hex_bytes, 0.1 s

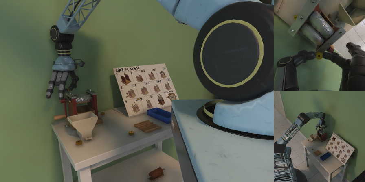R -360 183 890, -2 100 1, -26 1 -96, 18, tips 0 -23 157, 30 95 176, 0 19 160, -30 107 171. Base. Camera 1155, -1 22 98, 100 4 0

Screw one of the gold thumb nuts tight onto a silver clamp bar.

7FF80080A800800800FA9800800800800800800800800800800800800800800800
